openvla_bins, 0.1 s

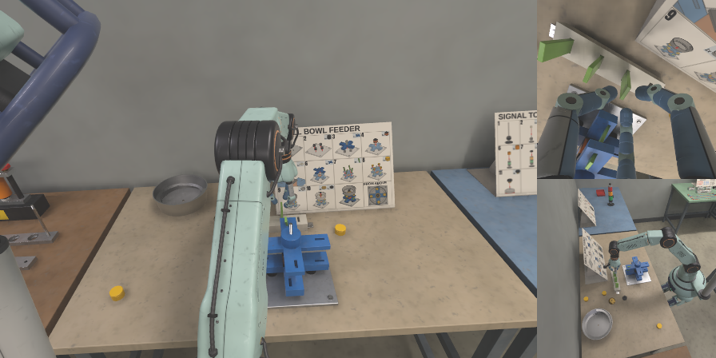R 44 66 1004, 5 83 55, 100 -6 0, 28, tips 0 -22 147, 19 11 147, -19 11 147. Base. Camera 718, -5 -84 -54

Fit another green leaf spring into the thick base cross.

128 131 130 128 128 128 50 128 128 128 128 128 128 128 128 128 128 128 128
